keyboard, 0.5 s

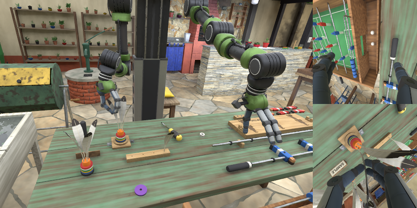R -176 391 741, 37 84 -40, 88 -45 -13, 0, tips 0 -9 145, 12 6 147, -12 8 147. L 372 334 517, 19 91 -38, -10 40 91, 126, tips 0 75 145, 12 -74 147, -12 -74 147. Base. Camera 571, 2 42 91, 100 -6 0

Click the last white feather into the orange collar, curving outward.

R> z24 thumb 0 -12 0 index 0 14 0 middle 0 12 0
